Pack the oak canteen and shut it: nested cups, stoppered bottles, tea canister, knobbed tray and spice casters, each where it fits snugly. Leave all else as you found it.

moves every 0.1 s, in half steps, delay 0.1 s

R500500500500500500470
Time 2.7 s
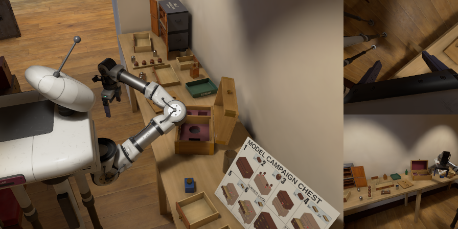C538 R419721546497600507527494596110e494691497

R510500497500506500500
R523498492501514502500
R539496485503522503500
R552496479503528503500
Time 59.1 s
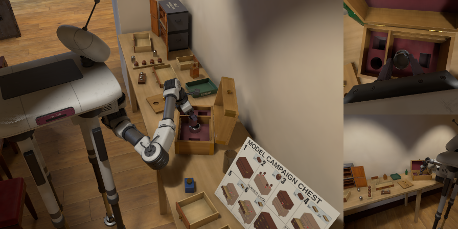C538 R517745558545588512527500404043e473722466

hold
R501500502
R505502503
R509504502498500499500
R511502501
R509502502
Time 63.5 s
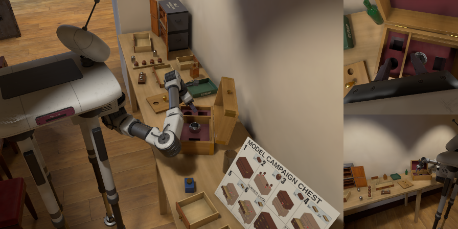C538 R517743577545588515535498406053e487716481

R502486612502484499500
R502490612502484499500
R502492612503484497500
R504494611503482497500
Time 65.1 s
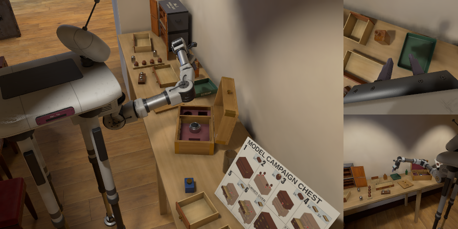C538 R520739674534585539575500434043e505708562

R511516607501488498500
R512522596501490498500
R512526573501492498500
R513524548
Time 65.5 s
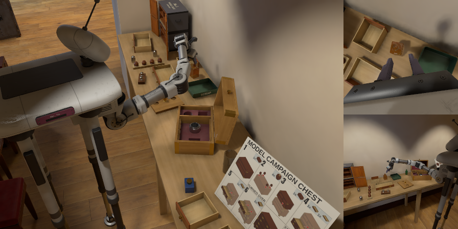C538 R522742696531585542581499441043e497710583

R510516522502498499500
hold
hold
hold
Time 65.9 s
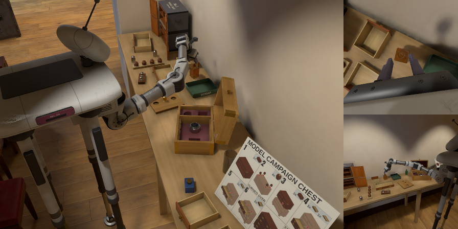C538 R524745703531585543582499443043e494713589

hold
R507518509
R513534517
R514540521
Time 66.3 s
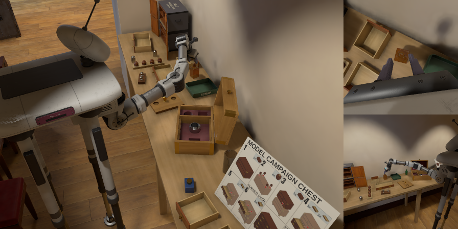C538 R524746703531585544582499443043e494713590

R513532517502500499500
R509520510
hold
R500500500
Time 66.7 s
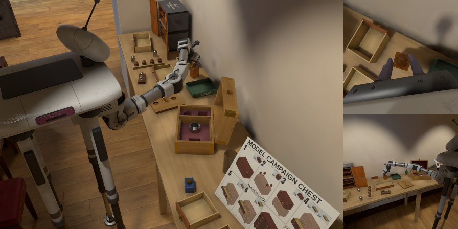C538 R527753707531584544582500443043e492717593

R500498500500500500460
R500500500500500500460
R500500500500500500460
hold
hold
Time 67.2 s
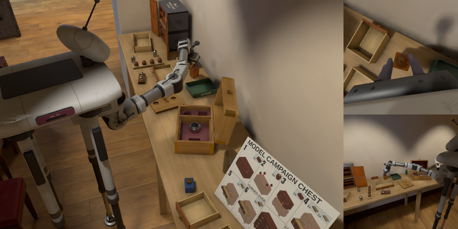C538 R527753707531584544582500443043e492717593

R500500500500500500471
hold
hold
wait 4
R499476498500502500500
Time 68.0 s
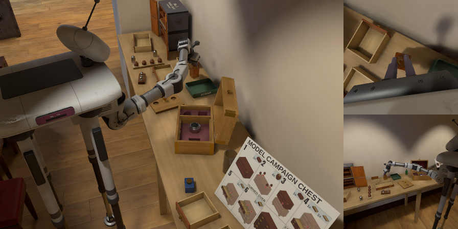C538 R527753707531584544582500443019e492717593

R501450496
R501422483499506498500
R501414466499508498500
R502422441500510500500
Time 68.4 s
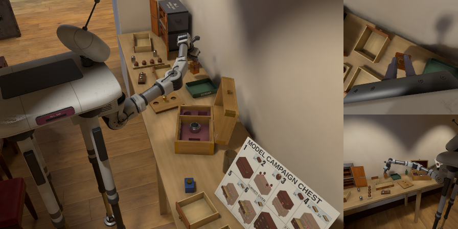C538 R527742704533584543580499441019e491712593

R505444420501512502500e539478425
R506466403500514500500
R506482395500514500500
R505488391500514500500
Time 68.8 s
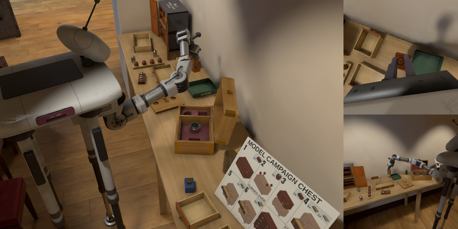C538 R528731686537584540575499433019e498706579

R504490389501514502500
R504490389499514502500
R505490391499516502500
R505490391500516500500
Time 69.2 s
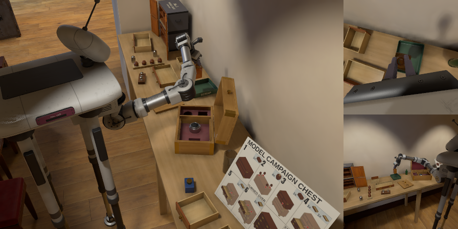C538 R529729663540584536567499426019e505703557

R505490391500516500500
R506490388498516501500
R507488390498516501500
R505488391500516500500
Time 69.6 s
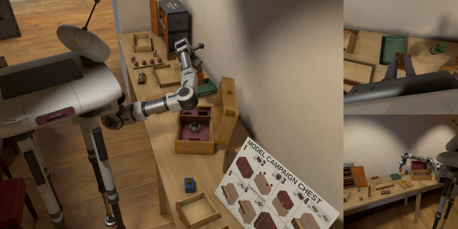C538 R530727639545584531558499419019e506701537

R505488391501516502500e487504408
R504488389501516502500e483510409
R505488391500516500500
R505490391500514500500
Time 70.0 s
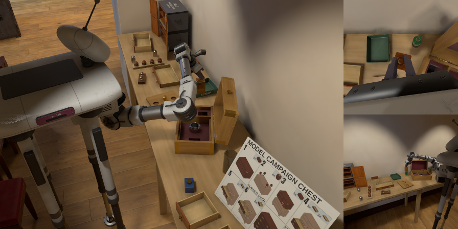C538 R531724616548584526548500412019e503702517

R505490391500514500500
R505498391501514502500
R505510399501512502500
R505534420500510500500
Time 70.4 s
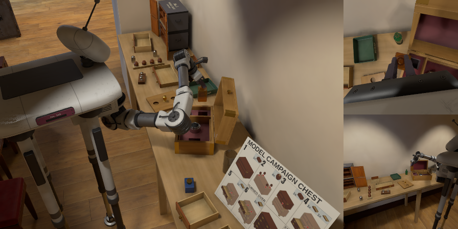C538 R531723593550584521539500408019e496704498

R501552444500508500500
R500556471500506500500
R501546487
R499526496
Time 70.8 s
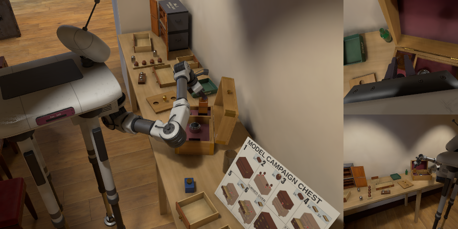C538 R532734582551584518534500406019e491711486

R500508500
hold
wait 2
R499502498
R498506499
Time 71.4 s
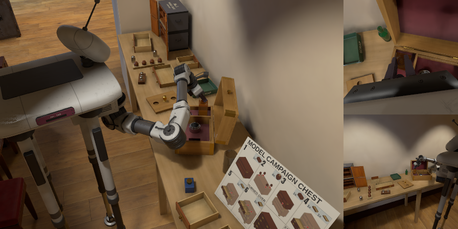C538 R532736582551584518534500406019e491713485

R498510501498500501500
R498510501
R500510500
R500510500
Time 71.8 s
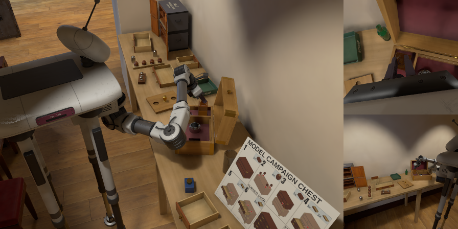C538 R532738582551584517534499406019e491713485

R500510500e501512498
R500510500e501512498
R500510500e502510499
R498508501
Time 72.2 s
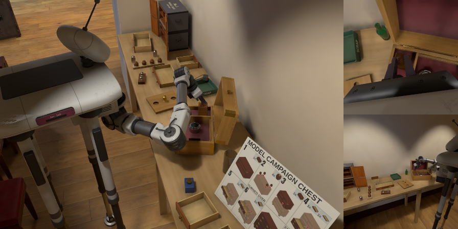C538 R532740582551584518534499406019e491715485

R498510501
R499510498
R499510498501500502500
R500510500
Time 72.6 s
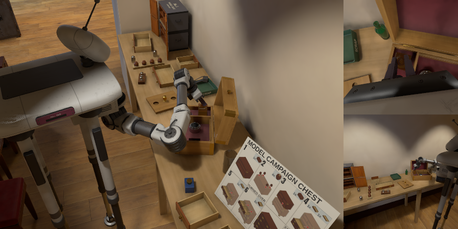C538 R532743582551584517534499406019e491717485

R500510500
R498510501
R498510501
R500510500
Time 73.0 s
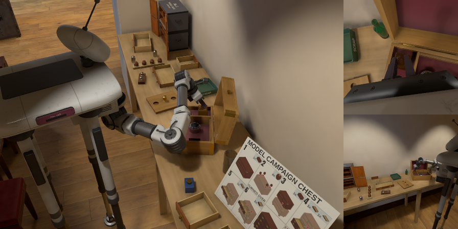C538 R532745582550585518534500406019e491718485

R500510500
R499510498
R498510501
R498510501
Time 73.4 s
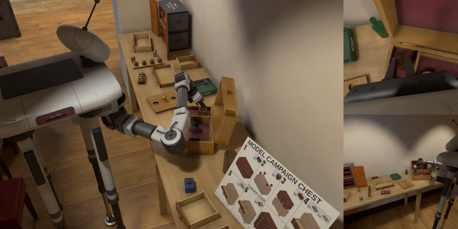C538 R532748582550585518534499406019e491719484

R498510501
R500510500
R500508500
hold
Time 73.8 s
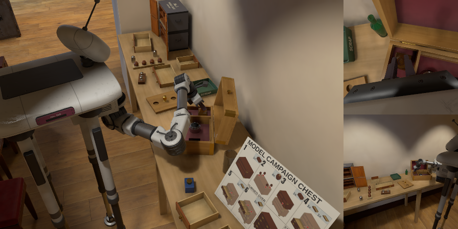C538 R532750582550585518534499406019e491720484

hold
hold
R498500501500500500511
hold
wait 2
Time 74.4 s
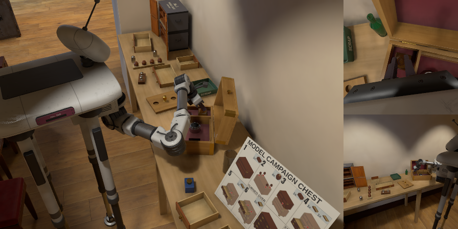C538 R532751582550585518534499406020e491721484

hold
hold
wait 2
R495478497
R491456496500504500500
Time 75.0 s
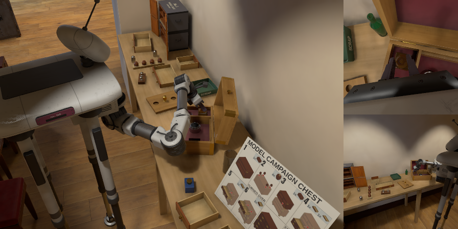C538 R531750582550585518534500406030e491721484

R495440505500512500500
R503438520500520500513
R517448539500528500500
R530462554498534501500
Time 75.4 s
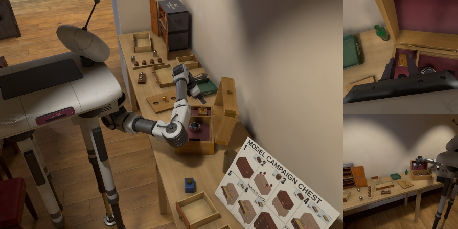C538 R531738585552585512524500403030e493713488

R538478560499536502500
R540490561500534500500
R541496559500534500500
R541500557500536500500
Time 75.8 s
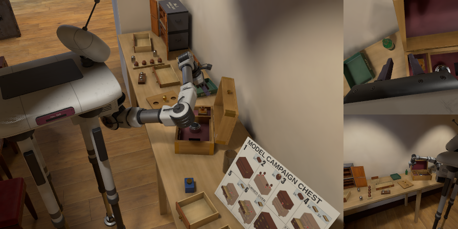C538 R539733597552585499498500400043e501703508

R544508554500536500500
R548516551500534500500
R552532544500532500500
R551544534500530500500
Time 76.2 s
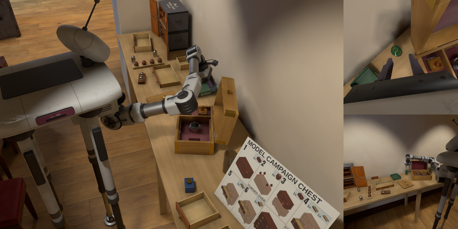C538 R549736609549586485472500404043e505700528

R542546515500524500500
R528540503499516498500
R514522498
hold
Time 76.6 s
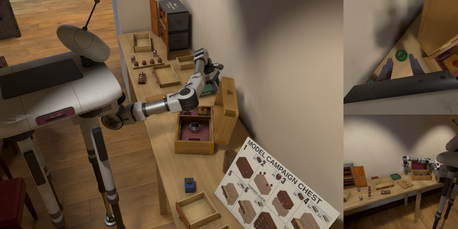C538 R557744612546586477457499410043e507704538

hold
R499502498
hold
hold
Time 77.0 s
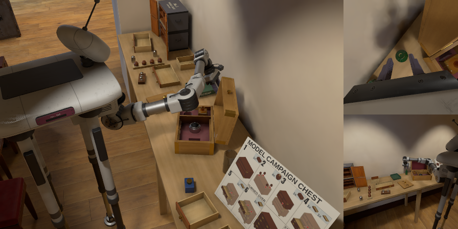C538 R557745612546586477457499410043e507705538

hold
R508518498501500502500
R517536495
R521542492
R517536493
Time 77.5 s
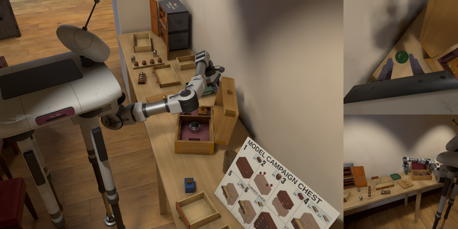C538 R559749611546586477457499410043e508707538

R509522495
R504508499
hold
R500498500502500499460
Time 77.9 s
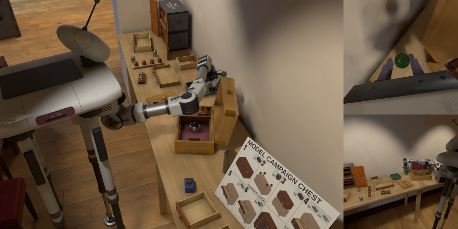C538 R561754610546586477457499410043e508709537

R500500500502500499460
R500500500500500500460
R500500500500500500460
hold
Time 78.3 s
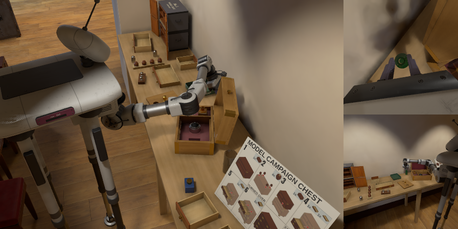C538 R561754610546586478457500410027e508709537

hold
hold
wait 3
R498476501498496501500
R492450502500492500500
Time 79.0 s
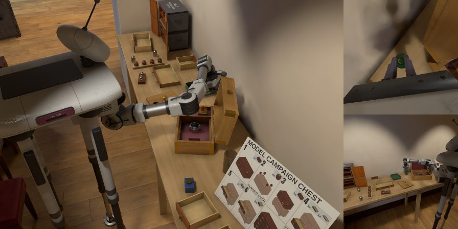C538 R561753610546586478457500410020e508709537

R475428501500486500500
R455418496500478500500e489466470
R434422487500472500500
R421436476500470500500
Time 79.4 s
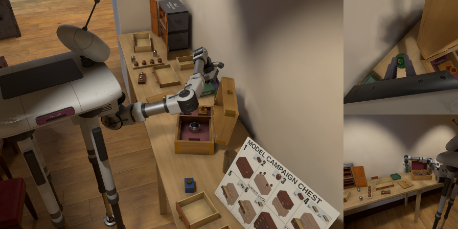C538 R554738610548586484469500405020e507703533

R415450464501472502500
R414460453501472502500
R414468445501474502500
R416476438500478500500
